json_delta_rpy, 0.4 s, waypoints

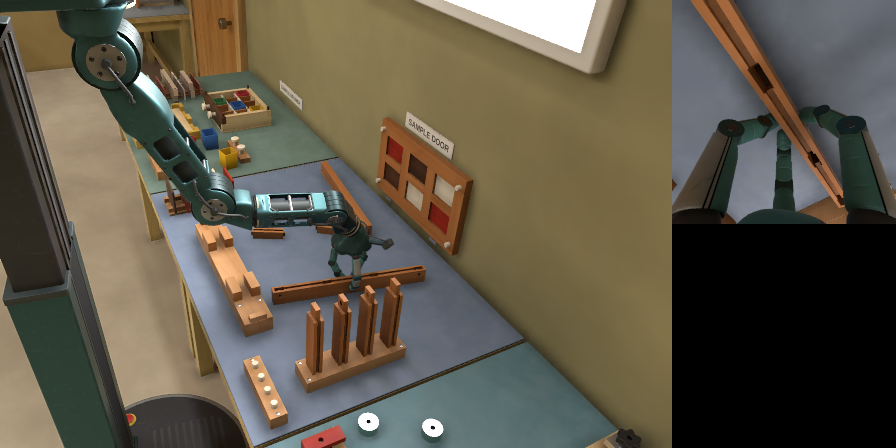R 546 -14 32, 0 -6 -100, -89 -45 3, 23, tips 0 -14 153, 26 15 153, -12 7 153. Base. Camera 128 -1001 939, 29 77 -57, 94 -33 4

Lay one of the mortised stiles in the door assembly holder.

{"arm": {"position": {"x": -0.3, "y": -0.4, "z": 0.1}, "grip": 0.09, "thumb": {"thumb_x": 0.0, "thumb_y": 8.5, "thumb_z": -0.3}, "index": {"index_x": 0.1, "index_y": -0.2, "index_z": -0.6}, "middle": {"middle_x": 3.7, "middle_y": -2.0, "middle_z": -0.9}}}
